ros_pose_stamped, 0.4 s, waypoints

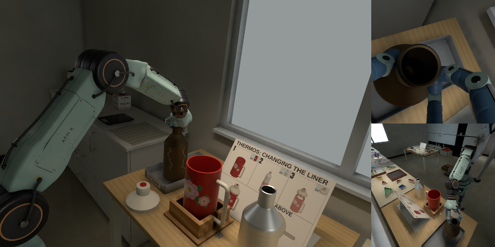R 698 13 280, 65 28 -71, 39 -92 0, 26, tips 0 -49 146, 5 5 144, -5 5 144. Camera -229 -529 700, 82 46 -35, 52 -85 7
pose: {position: {x: 0.6980, y: 0.0133, z: 0.2800}, orientation: {x: -0.906, y: -0.185, z: -0.373, w: 0.078}}
gripper: {position: 0.0264}
thumb: {thumb_x: 0.0000, thumb_y: -0.0490, thumb_z: 0.1462}
index: {index_x: 0.0052, index_y: 0.0053, index_z: 0.1441}
middle: {middle_x: -0.0045, middle_y: 0.0055, middle_z: 0.1444}

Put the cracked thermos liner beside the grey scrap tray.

pose: {position: {x: 0.6980, y: 0.0129, z: 0.2800}, orientation: {x: -0.906, y: -0.185, z: -0.373, w: 0.078}}
gripper: {position: 0.0610}
thumb: {thumb_x: 0.0000, thumb_y: -0.0800, thumb_z: 0.1413}
index: {index_x: 0.0173, index_y: 0.0103, index_z: 0.1462}
middle: {middle_x: -0.0165, middle_y: 0.0091, middle_z: 0.1462}
